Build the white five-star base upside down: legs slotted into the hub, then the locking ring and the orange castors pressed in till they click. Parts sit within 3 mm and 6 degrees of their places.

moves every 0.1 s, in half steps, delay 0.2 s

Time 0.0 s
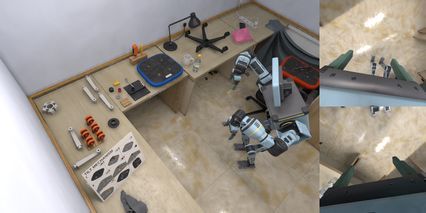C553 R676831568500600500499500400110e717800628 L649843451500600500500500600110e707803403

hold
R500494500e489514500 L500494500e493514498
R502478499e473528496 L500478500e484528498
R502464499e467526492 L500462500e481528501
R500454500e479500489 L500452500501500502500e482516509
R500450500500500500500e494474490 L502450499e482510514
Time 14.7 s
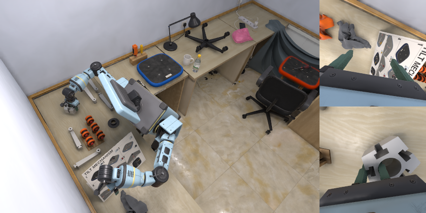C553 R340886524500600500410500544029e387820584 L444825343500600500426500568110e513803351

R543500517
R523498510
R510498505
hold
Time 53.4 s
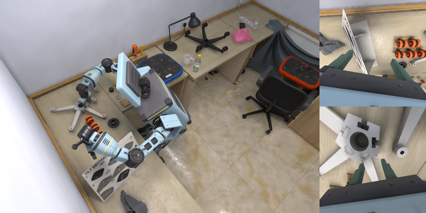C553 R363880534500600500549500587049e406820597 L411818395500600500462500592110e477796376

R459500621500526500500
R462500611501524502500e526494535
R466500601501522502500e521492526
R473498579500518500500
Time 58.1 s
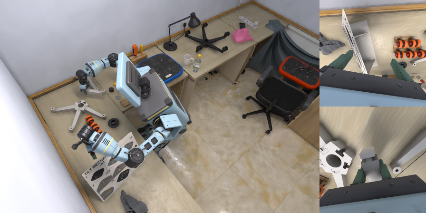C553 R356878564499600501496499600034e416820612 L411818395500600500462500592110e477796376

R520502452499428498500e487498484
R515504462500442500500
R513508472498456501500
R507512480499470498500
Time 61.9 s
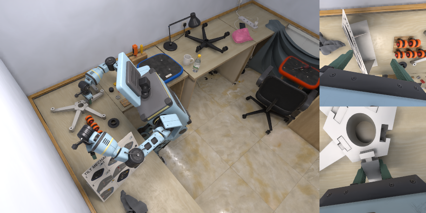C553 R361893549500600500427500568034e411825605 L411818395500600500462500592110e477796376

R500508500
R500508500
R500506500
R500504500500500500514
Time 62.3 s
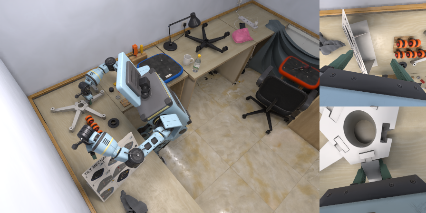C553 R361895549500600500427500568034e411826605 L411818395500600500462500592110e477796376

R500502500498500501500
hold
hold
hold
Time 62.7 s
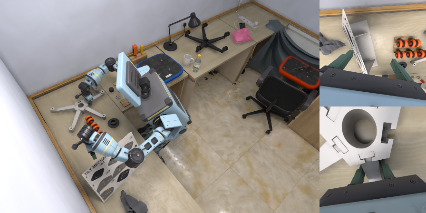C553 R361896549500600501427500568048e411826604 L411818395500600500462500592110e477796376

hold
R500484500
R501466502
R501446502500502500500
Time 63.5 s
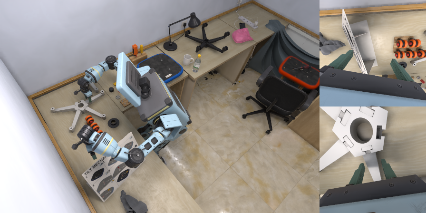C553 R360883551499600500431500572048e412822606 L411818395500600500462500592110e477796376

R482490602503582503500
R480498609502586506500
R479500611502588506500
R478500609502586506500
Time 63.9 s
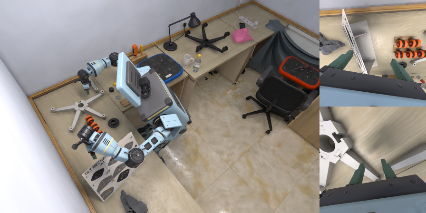C553 R357878571498600503479497598048e418820614 L411818395500600500462500592110e477796376

R479500607502586506500
R483500599501580508500
R483502588501570508500
R486500574500558506500
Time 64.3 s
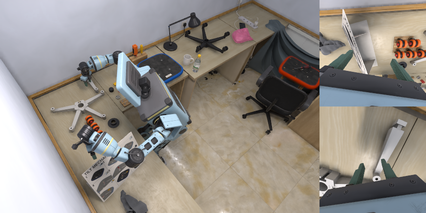C553 R353878595496600506544497590048e425820621 L411818395500600500462500592110e477796376

R489500556500544504500
R493500537499530503500
R495500521501518502500
R499500509
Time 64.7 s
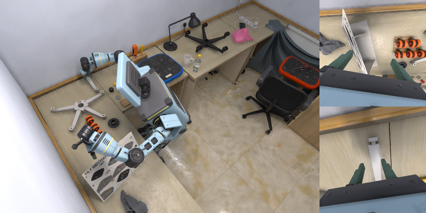C553 R350878610494600508576500565048e428820623 L411818395500600500462500592110e477796376

hold
R500500500500500500500
hold
R500502500
R504514499
R506532498
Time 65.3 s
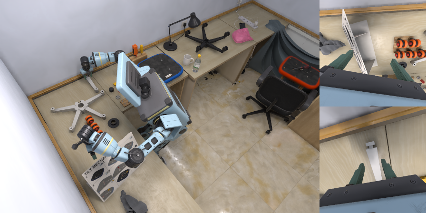C553 R350878612494599508579500561048e428820623 L411818395500600500462500592110e477796376

R506550498500502500500e501500502
R506562498
R502554499
R502546499
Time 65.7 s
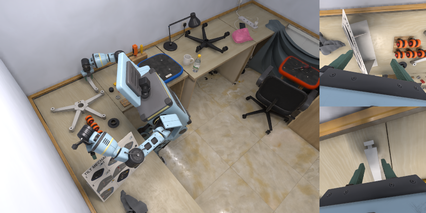C553 R351885612494599508580500561048e429820623 L411818395500600500462500592110e477796376

R500532500
R500518500
R500508500
hold
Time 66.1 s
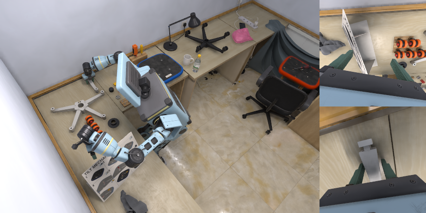C553 R351895612494599508580500560048e427822622 L411818395500600500462500592110e477796376

R500500500
R500498500500500500460
R500498500500500500460
R500500500500500500460
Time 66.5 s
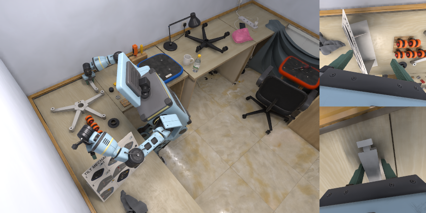C553 R351896612494599508580500560048e427822622 L411818395500600500462500592110e477796376

hold
hold
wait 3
R500484500
R500466500
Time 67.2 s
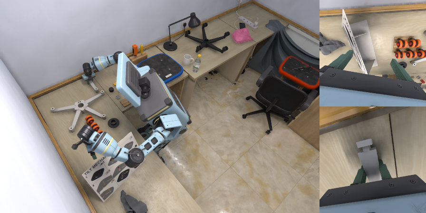C553 R351896612494599508580500560033e427822622 L411818395500600500462500592110e477796376

R499446498
R500434496500494500500
R497438486501476497500
R492450473500458496500
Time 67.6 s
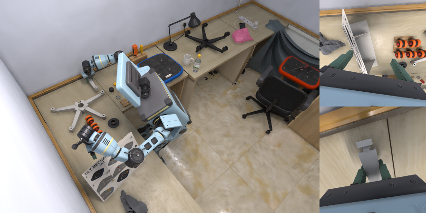C553 R351888611494599508579500561033e428821623 L411818395500600500462500592110e477796376

R488470458500438494500
R486484448499422492500
R485496444499416492500
R485500444498414494500
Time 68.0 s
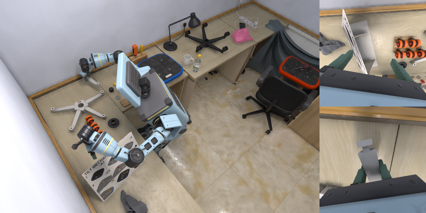C553 R349878604495600506551497586033e427819622 L411818395500600500462500592110e477796376

R485500444498414494500e473494474
R485498444498414494500
R485496444496412495500
R485500444495414498500
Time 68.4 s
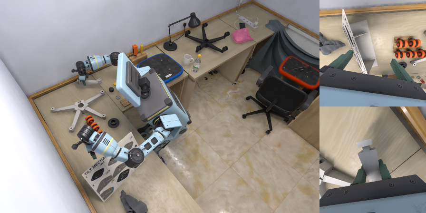C553 R346878592497600502487497599033e420819616 L411818395500600500462500592110e477796376

R485500444495414498500
R483500444495412498500
R483500444496412500500
R485498444494414502500
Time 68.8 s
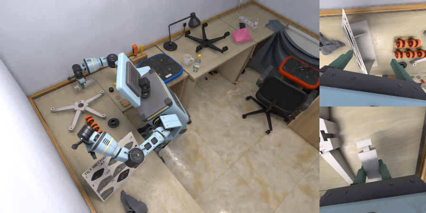C553 R342878579500600498428501570033e414820609 L411818395500600500462500592110e477796376

R485498444494414502500
R485500446494414502500e476496460
R487502449494420502500
R487500456494430502500
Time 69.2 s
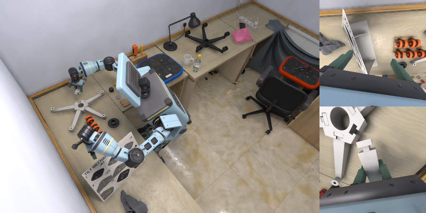C553 R338878567502600495401503510033e408821601 L411818395500600500462500592110e477796376

R491504465494444502500
R494508472494456502500
R495512483496470501500
R496510491499484503500
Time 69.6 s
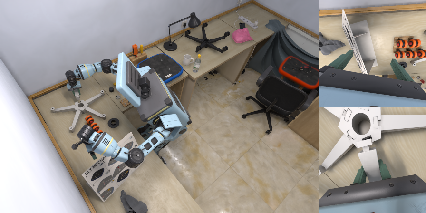C553 R335879558504600492408501461033e404821593 L411818395500600500462500592110e477796376

R498506494501494502500
hold
hold
R501498502500500500500
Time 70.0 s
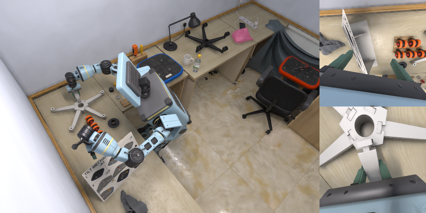C553 R335881556504600491413500451033e403822591 L411818395500600500462500592110e477796376

hold
hold
R500502500
R499506498
R499508498
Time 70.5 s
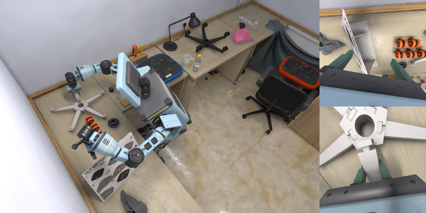C553 R335881556505600491413500451033e403822591 L411818395500600500462500592110e477796376

R499508498499500498500
R500508500
R500508500
R499506498
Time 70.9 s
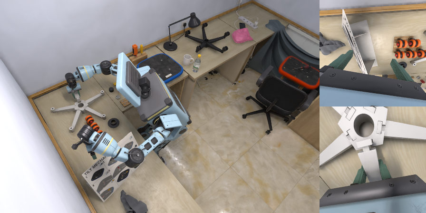C553 R335883556505599491413500451033e402823590 L411818395500600500462500592110e477796376

R499506498
R500508500
R500508500
R500508500
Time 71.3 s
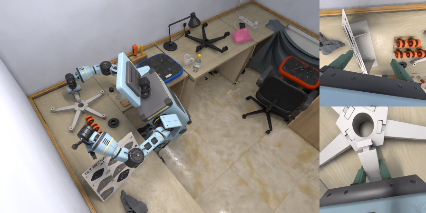C553 R335885555505599491413500451033e402824590 L411818395500600500462500592110e477796376

R500508500
R500508500
R500508500
R500510500
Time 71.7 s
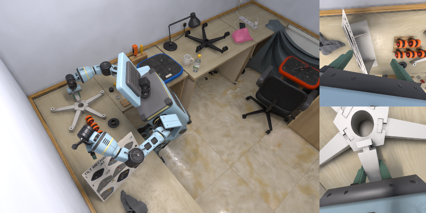C553 R335887556505599491413500451033e402825590 L411818395500600500462500592110e477796376

R500510500
R500508500
R500508500
R500508500
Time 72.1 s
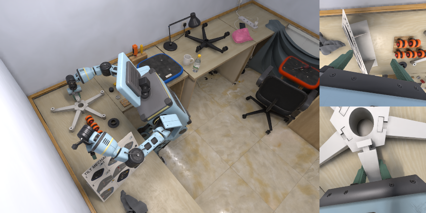C553 R335889555506599491413500451033e402826589 L411818395500600500462500592110e477796376

R500510500
R500510500
R501508502
R501508502
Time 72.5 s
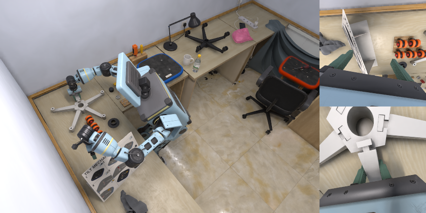C553 R335891555505599491413500451033e402827589 L411818395500600500462500592110e477796376

R500508500
R500510500
R500510500
R500508500
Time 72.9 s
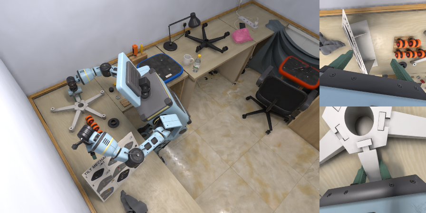C553 R335894555505599491413500451033e402828589 L411818395500600500462500592110e477796376

R500508500
R500506500
R500506500497500499515
R500504500497500499500
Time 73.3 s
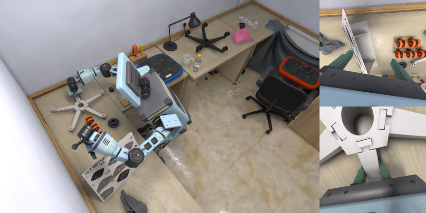C553 R335895555505599491413500451033e402829588 L411818395500600500462500592110e477796376

hold
hold
hold
hold
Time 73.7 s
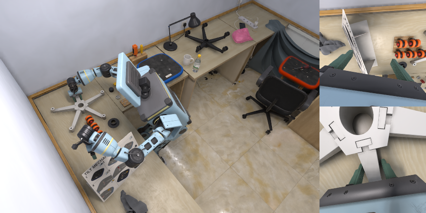C553 R334896556505599491413500451048e402829588 L411818395500600500462500592110e477796376

R500484500
R502466499
R504444499
R512432493
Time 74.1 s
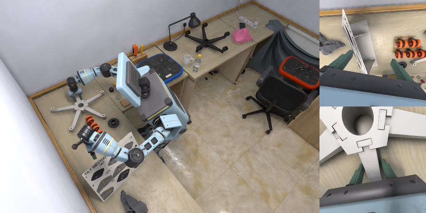C553 R335894555505599491413500451048e402828588 L411818395500600500462500592110e477796376

R537436475
R565450458503500501520
R589470442504500500500e519480538
R606486431e516488530
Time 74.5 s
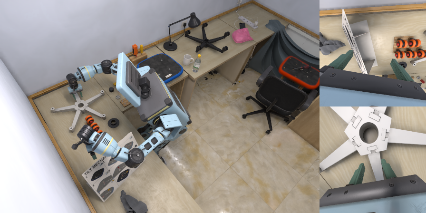C553 R341881551505599491413500451049e404823593 L411818395500600500462500592110e477796376

R613494426503500501500e513494523
R614500428503500501500e506500510
R615500425504500500500e499502498
R615502425e489498483
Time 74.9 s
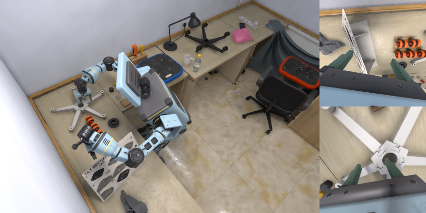C553 R363877536503600494413499451068e408820600 L411818395500600500462500592110e477796376

R613502426502500499500
R613502426502500499500
R612498424503500501500
R611500427504500500500
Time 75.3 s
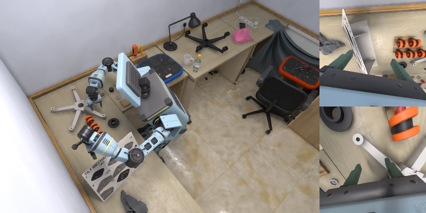C553 R388877520502600496413500451068e406820597 L411818395500600500462500592110e477796376

R602500432
R591500441502500499500e477500423
R574500454503500501500e481494430
R558500462
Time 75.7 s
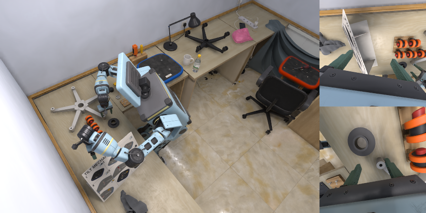C553 R411877504501600498413500451068e399821583 L411818395500600500462500592110e477796376

R539500474
R522498485
R509500495
hold
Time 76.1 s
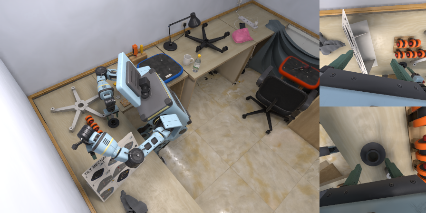C553 R422877497500600499413500451068e396821570 L411818395500600500462500592110e477796376

R500500500
hold
R500502500
R497514499
R494528500502500499500
R494544502
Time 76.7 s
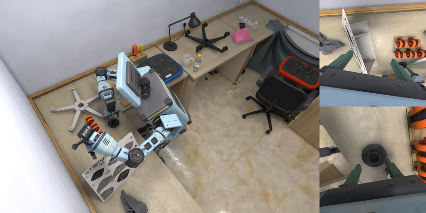C553 R423877496500600499413500451068e396821568 L411818395500600500462500592110e477796376

R494556502
R496552501
R498540501
R500528500
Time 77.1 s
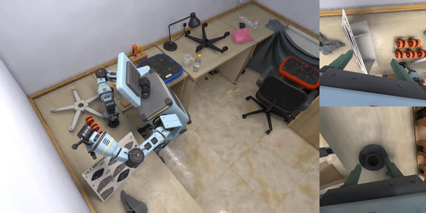C553 R422886496501600500413501451068e397826569 L411818395500600500462500592110e477796376

R500516500
R500506500
R500502500
R500500500501500502460
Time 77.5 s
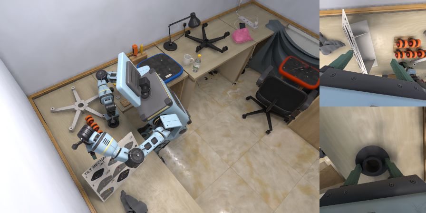C553 R421893497501600500413501451068e397830569 L411818395500600500462500592110e477796376

R500500500501500502460
R500500500500500500460
R500500500500500500490
R500500500500500500490
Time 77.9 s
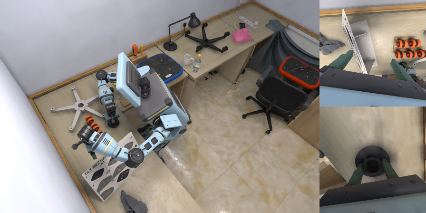C553 R421893497500600500413500451051e397830568 L411818395500600500462500592110e477796376

R500500500500500500490
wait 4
R500486500
R500470500e497478499
R496454501e497468503
R490446506e498466511
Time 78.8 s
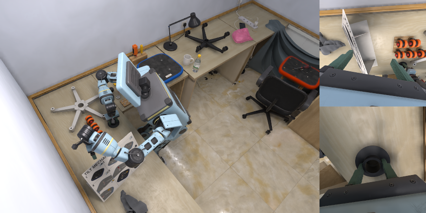C553 R421892497500600500413500451051e397830568 L411818395500600500462500592110e477796376

R464448518502500499500
R435458532503500501500
R408472544503500501500
R394486552503500503500
